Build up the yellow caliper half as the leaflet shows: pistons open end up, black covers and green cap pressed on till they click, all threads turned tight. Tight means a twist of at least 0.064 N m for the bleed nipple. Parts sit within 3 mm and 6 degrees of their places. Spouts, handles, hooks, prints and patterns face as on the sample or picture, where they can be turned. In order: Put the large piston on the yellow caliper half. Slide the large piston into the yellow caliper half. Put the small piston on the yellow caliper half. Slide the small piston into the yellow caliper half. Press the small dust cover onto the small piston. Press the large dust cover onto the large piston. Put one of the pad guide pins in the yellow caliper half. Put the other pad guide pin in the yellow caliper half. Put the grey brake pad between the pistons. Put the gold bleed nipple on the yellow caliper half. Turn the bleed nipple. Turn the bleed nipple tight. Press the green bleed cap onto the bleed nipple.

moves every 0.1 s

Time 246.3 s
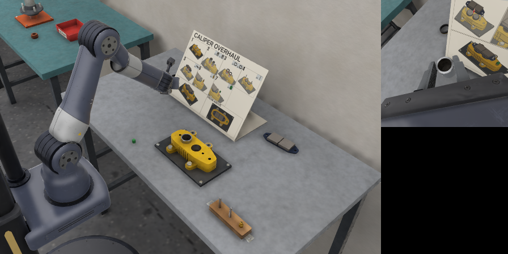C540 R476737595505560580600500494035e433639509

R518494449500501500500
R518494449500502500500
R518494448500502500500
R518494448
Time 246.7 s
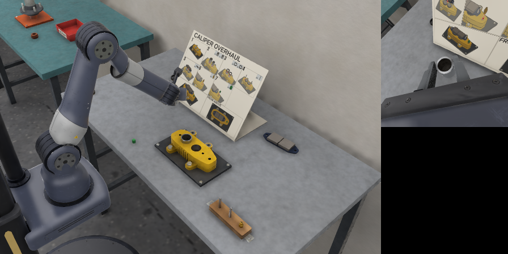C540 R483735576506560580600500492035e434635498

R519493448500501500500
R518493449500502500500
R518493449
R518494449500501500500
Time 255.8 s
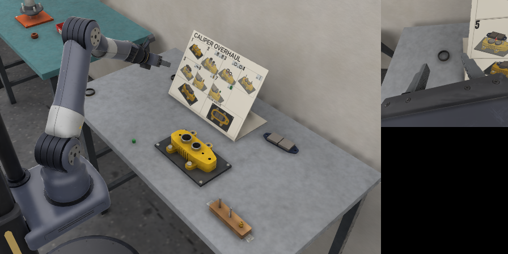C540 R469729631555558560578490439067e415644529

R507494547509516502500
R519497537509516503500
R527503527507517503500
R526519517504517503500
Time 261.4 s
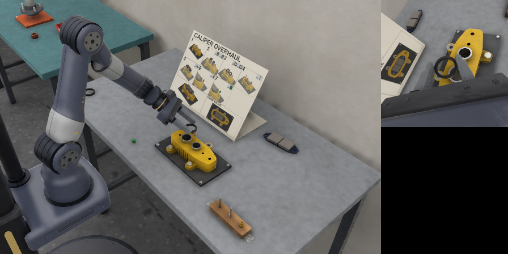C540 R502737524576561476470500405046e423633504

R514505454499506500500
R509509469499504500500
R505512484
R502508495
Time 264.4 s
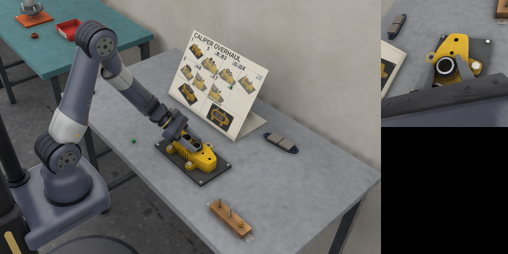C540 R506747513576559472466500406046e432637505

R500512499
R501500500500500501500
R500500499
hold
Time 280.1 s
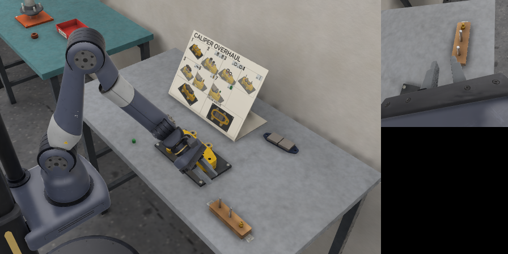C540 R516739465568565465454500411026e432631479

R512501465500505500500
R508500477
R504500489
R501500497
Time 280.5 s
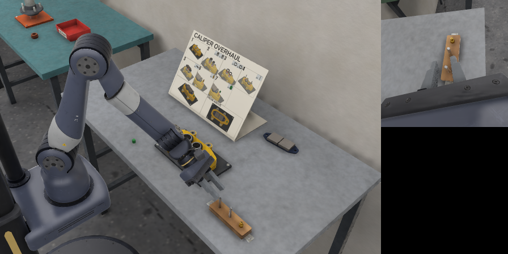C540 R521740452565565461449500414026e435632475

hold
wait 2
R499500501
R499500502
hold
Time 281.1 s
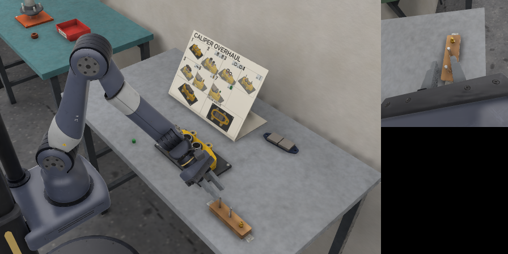C540 R521740452566565461449500414026e435633475

hold
hold
R502504499
R504510499
R505516498
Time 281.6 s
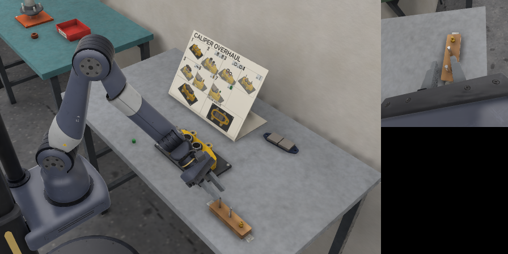C540 R522742452566565461449500414026e437634475

R503518498
R502515499
R500510500
R500505500
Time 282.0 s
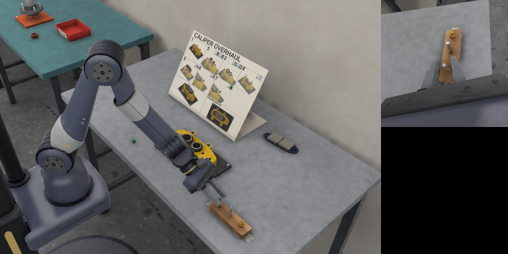C540 R523748451566565461449500414026e443637475

hold
hold
R499499500500500500474
hold
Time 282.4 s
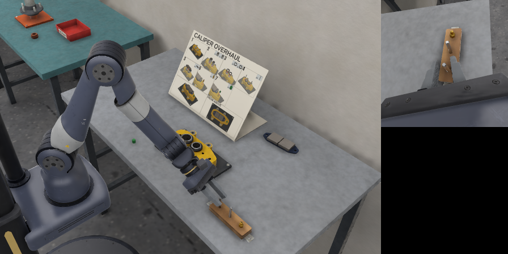C540 R523749452566565461449500414021e444637475

hold
hold
hold
hold
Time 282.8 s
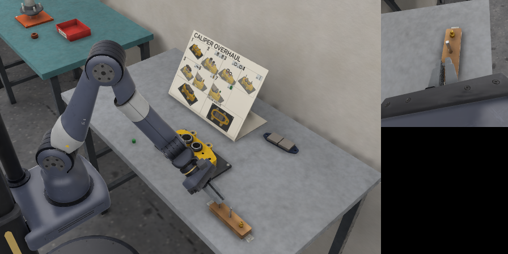C540 R523749452566565461449500414007e444637475

hold
hold
R500489500
R499476502
R496467513500498500500
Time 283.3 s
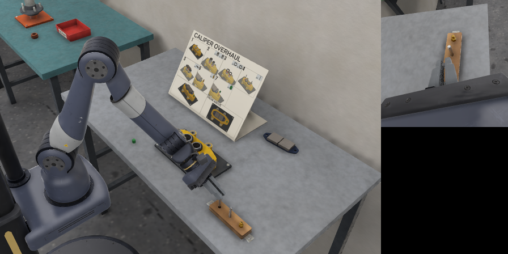C540 R523744452565565461449500414007e439635475

R494465527500494499500
R491473541500491499500
R489485550500489500500
R489492554500488500500
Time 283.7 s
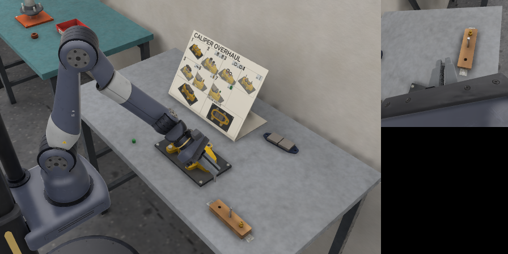C540 R519733471571564470461500408007e427629479

R488495556500487500500
R488496554500488500500
R488497554500488500500
R488499552501488501500
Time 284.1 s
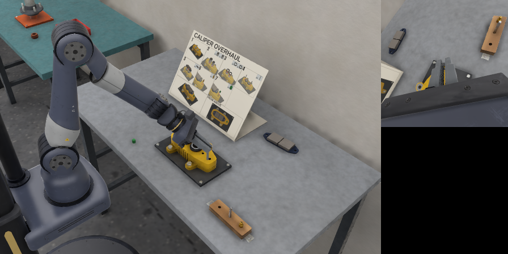C540 R514731495575564483478500402007e421628484

R489502546501490501500
R493507530500494500500
R497511515
R499508505501499500500
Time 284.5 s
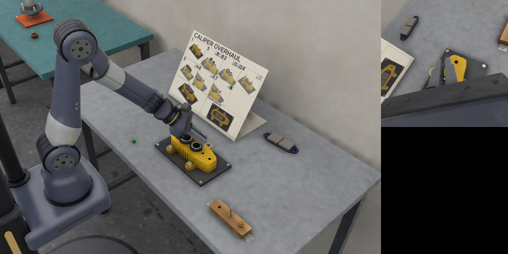C540 R511734506576564489486500401007e422629488

hold
hold
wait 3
R500500499
R501500498
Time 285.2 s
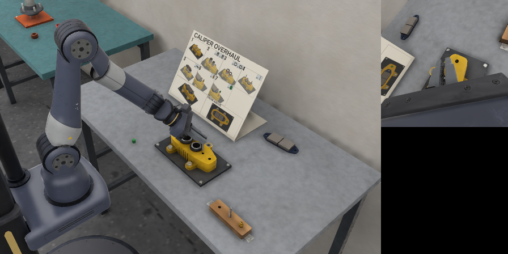C540 R511735506576564490486500401007e423629489

hold
R500499499
hold
hold
R500501500
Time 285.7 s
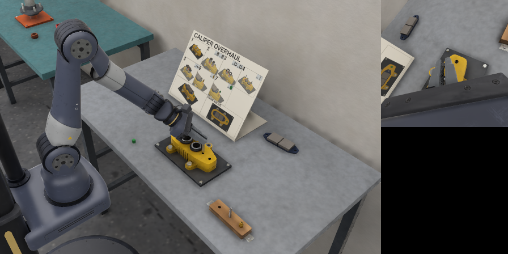C540 R512735506576564490486500401007e423629488

R499503499
R499504499
R500505499
R500505499
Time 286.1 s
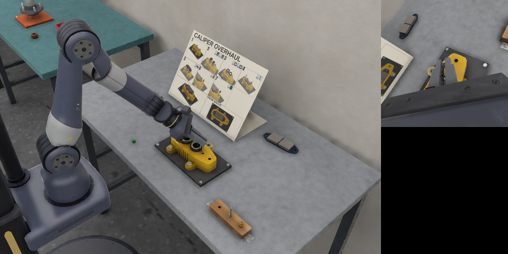C540 R512737506576564490486500401007e424630489

R500505499
R500505499
R500505499
R500505499
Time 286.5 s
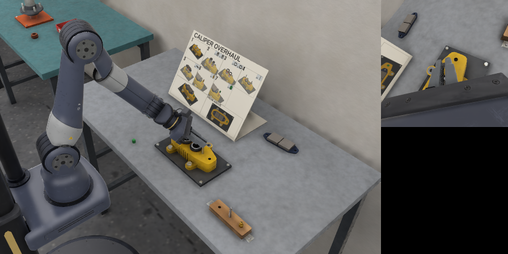C540 R511738506576564490486501401007e426630490

R500507499
R500507499
R500508499
R500509499
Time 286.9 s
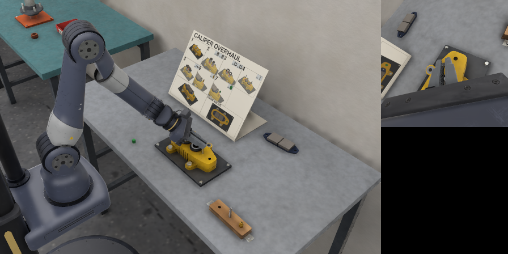C540 R511740506576564490486501401007e427631491

R500510499499500501500
R500509498
R500509498
R500510498
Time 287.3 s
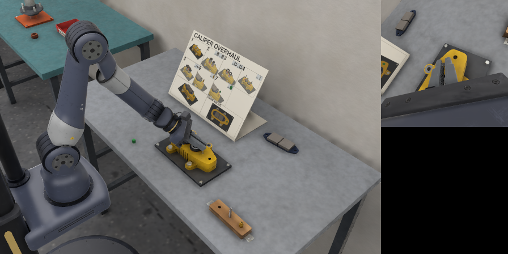C540 R511742506576564490486501401007e429632492

R500510498
R500510498
R500509498
R500509498
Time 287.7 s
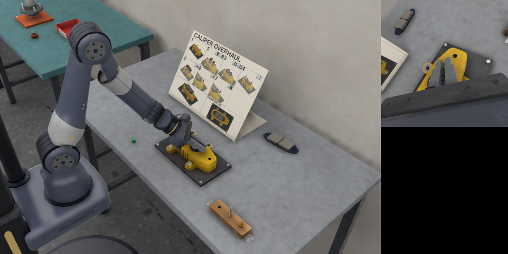C540 R511744506577563490486501401007e431633493

R500511498
R500512498
R501500499500500501500
R501500499500500502500
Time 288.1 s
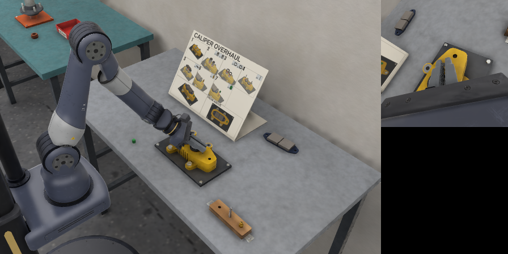C540 R511744506577563490486501401007e431633493

hold
hold
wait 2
R500500498499500501512
R500500499
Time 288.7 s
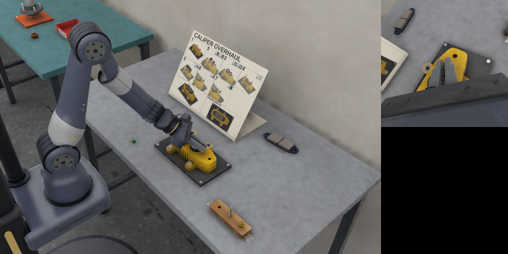C540 R511744506576564490486500401007e430633493

R499500500500501500500
R499500500
hold
hold
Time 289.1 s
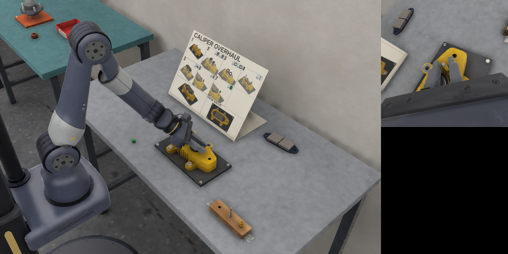C540 R511744506576564489486500401019e430633493

hold
hold
R500490500
R501481497
R505476484501503498500
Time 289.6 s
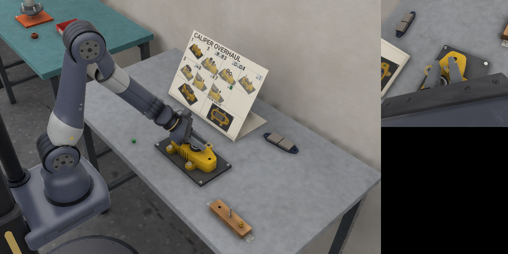C540 R512739504576564489485500401019e427631491

R509479468501507498508
R512488457501510499500
R514498452500512500500
R514504450499513501500
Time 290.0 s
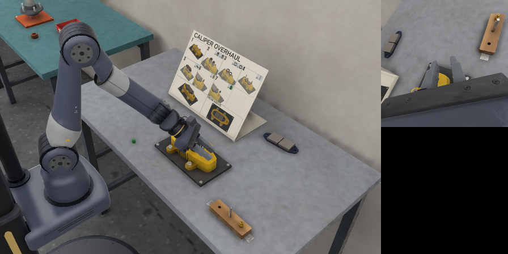C540 R517735486574563478470501405027e426629485

R514506450499512501500
R513506450500512501500
R513506451500512501500
R513505450500512500500
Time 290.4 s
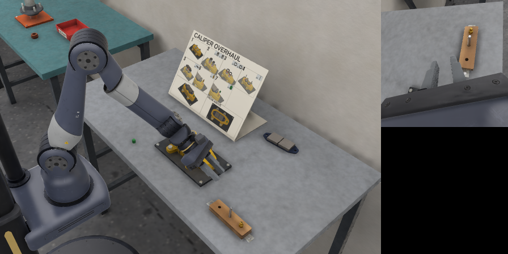C540 R523738464568565465454500411027e432632480

R513505451499511500500
R512505456499510500500
R510504462500508500500
R507503471500506500500
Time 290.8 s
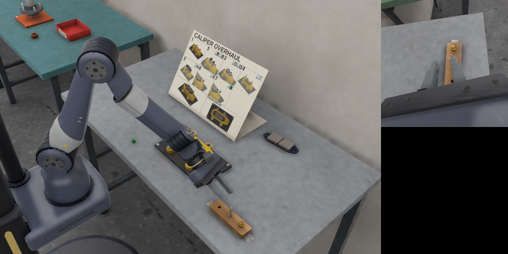C540 R528740446562565456442500418027e439635474

R505501480500505499500
R503501491
R500500497
R499499500
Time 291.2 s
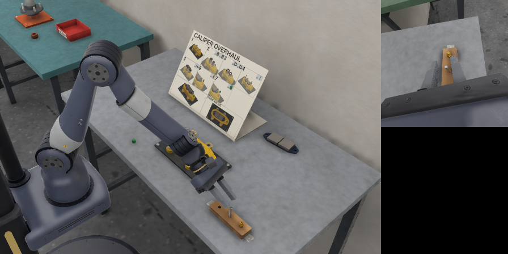C540 R529740442561564454440500420027e441636472

hold
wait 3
R499500501
hold
hold
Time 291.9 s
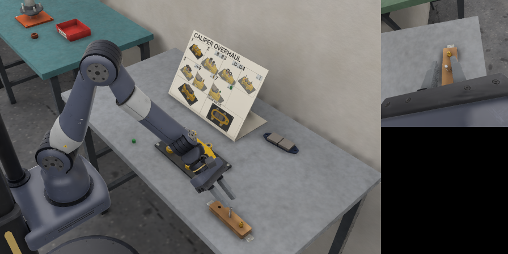C540 R528740443561564454440500420027e441636473

hold
R502504499
R504509498
R504515498
R503518498
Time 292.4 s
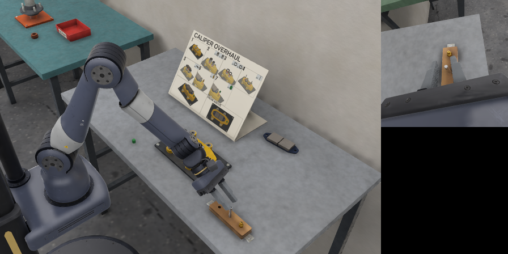C540 R530743442561564454440500420027e445638472

R502516499
R501510499
R499505500
R499501500
